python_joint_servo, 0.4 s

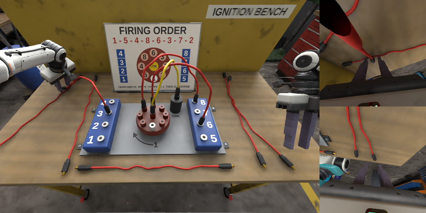R joints 105 60 -125 81 111 -109 15, 326 -446 83, -64 -1 -77, 2 -100 0, 38. L joints 89 30 -122 35 86 -62 -103, 672 507 24, 22 44 -87, -90 44 0, 38. Torso joints 375. Base. Head 0 50. Camera 147 0 490, 64 0 -77, 0 -100 0
right.servo_j([1.825, 1.054, -2.173, 1.410, 1.942, -1.896, 0.264])
right.gripper.move(0.038)
left.servo_j([1.555, 0.521, -2.121, 0.610, 1.509, -1.074, -1.797])
left.gripper.move(0.038)
torso.move(0.375)
base.move(0.000, 0.000, 0.000)
head.move(0.000, 0.874)

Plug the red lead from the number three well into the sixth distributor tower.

left.gripper.move(0.000)
